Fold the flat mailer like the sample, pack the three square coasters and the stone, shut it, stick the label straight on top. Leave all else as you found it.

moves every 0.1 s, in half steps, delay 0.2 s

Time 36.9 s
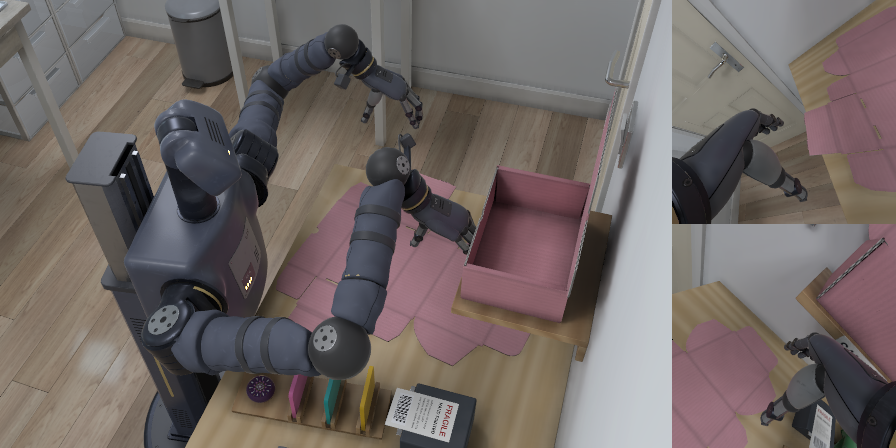C548 R533773482500600500598500481096t515488623i521606624m504606625r487607622l472604602e485749413 L511790590500600500402500519096t515512623i521394624m504394625r487393622l472396602e440793632

hold
B499500497
B497500490
B495500479
R498498498 L500498498 B492500467
B489500457
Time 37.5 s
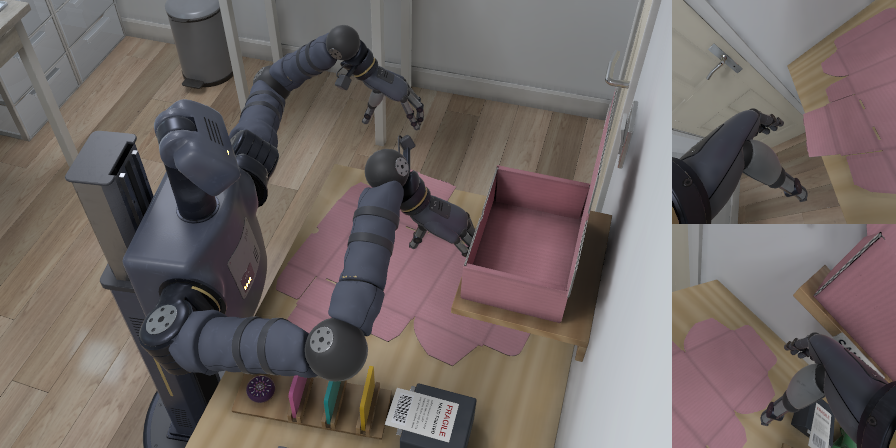C548 R532774480500600500598500479096t515488623i521606624m504606625r487607622l472604602e484749412 L512790588500600500402500521096t515512623i521394624m504394625r487393622l472396602e441793632

R497500496 B487501448
L500500498 B485501441
R500500498 B483501434
R500500498 B482501429
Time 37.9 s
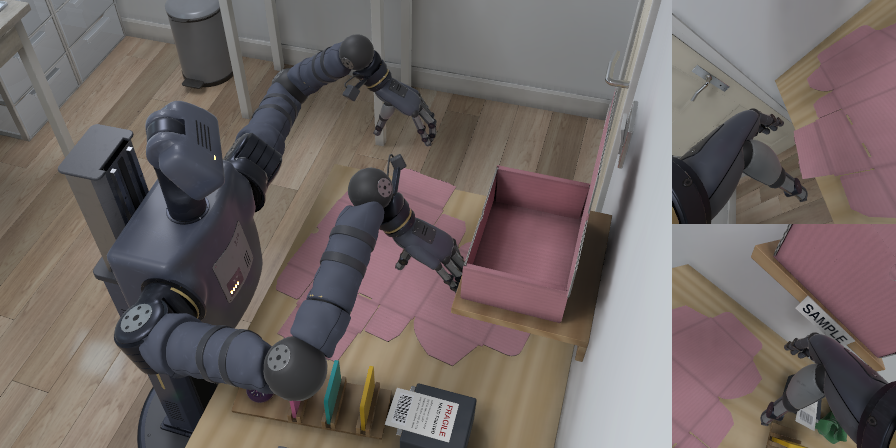C548 R523773464500600500594500466096t515488623i521606624m504606625r487607622l472604602e469749404 L519790574500600500406500534096t515512623i521394624m504394625r487393622l472396602e452793628

B481501424
B480502421
B479502418
L498498498 B480502419
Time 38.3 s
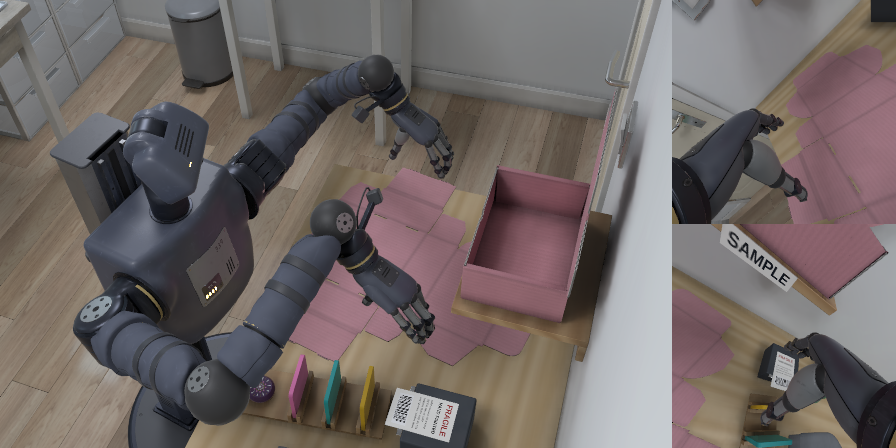C548 R506774442500600500585500447096t515488623i521606624m504606625r487607622l472604602e440749396 L525790551500600500415500553096t515512623i521394624m504394625r487393622l472396602e471793618

B480502422
L500500500 B481502424
B481502428
B483501433
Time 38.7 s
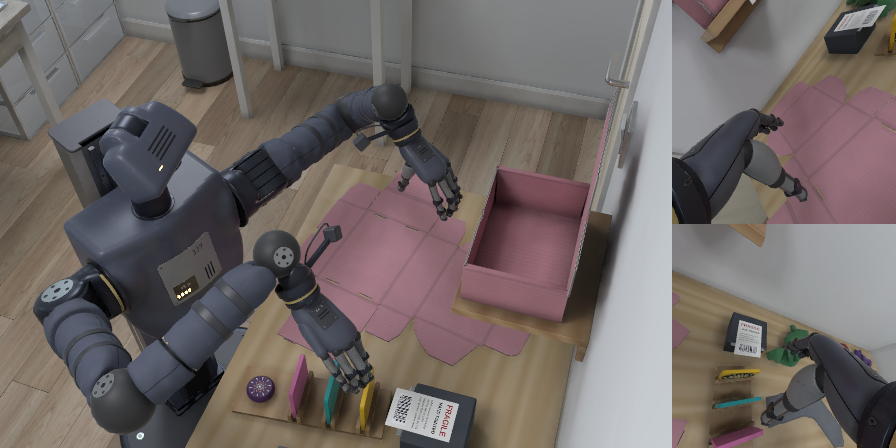C548 R481774423500600500570500428096t515488623i521606624m504606625r487607622l472604602e406749393 L525790523500600500430500572096t515512623i521394624m504394625r487393622l472396602e489792602

B485501441
B487501448
R502500500 L502500502 B489501456
B491501465
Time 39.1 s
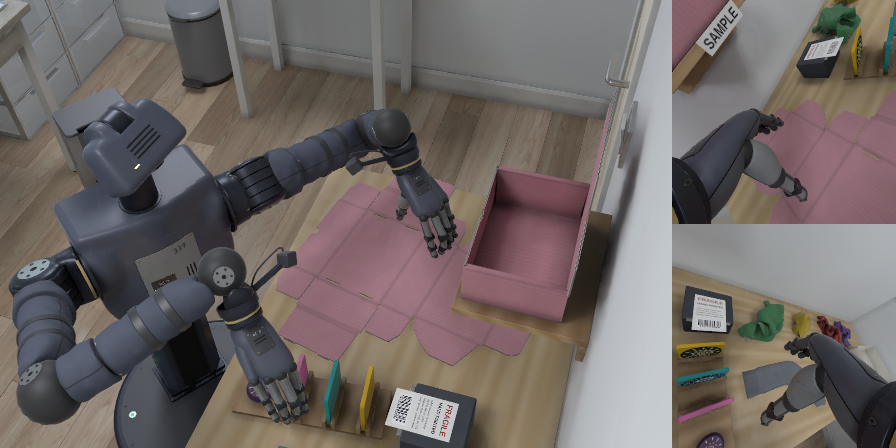C548 R458773412500600500554500416096t515488623i521606624m504606625r487607622l472604602e378749398 L521790502500600500445500584096t515512623i521394624m504394625r487393622l472396602e501792585

L500500502 B494501476
R502500502 B497501487
R504500501 L502500502 B496501496
L502500502 B487501499
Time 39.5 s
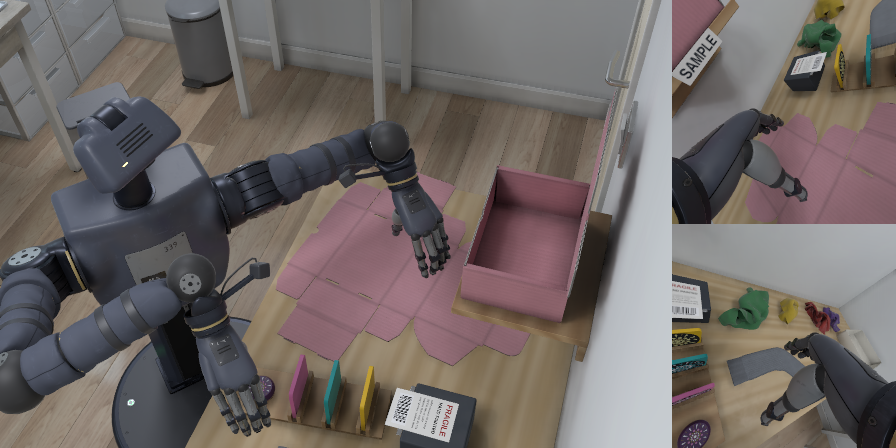C548 R446773409500600500546500411096t515488623i521606624m504606625r487607622l472604602e363749402 L517789493500600500453500589096t515512623i521394624m504394625r487393622l472396602e506793576

B473500501
B459500503
B449500505
B442500503
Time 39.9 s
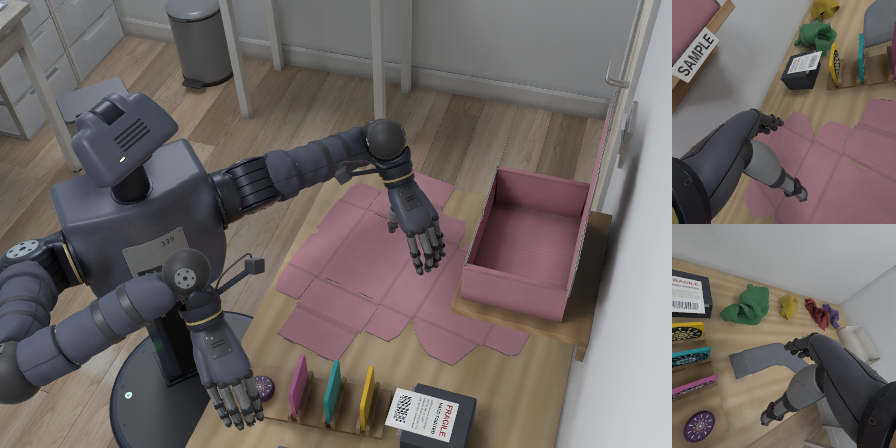C548 R443774414500600501546501411096t515488623i521606624m504606625r487607622l472604602e359749408 L514790498500600501454499589096t515512623i521394624m504394625r487393622l472396602e504793579

B440500504
B442500503
B449500503
B459500503
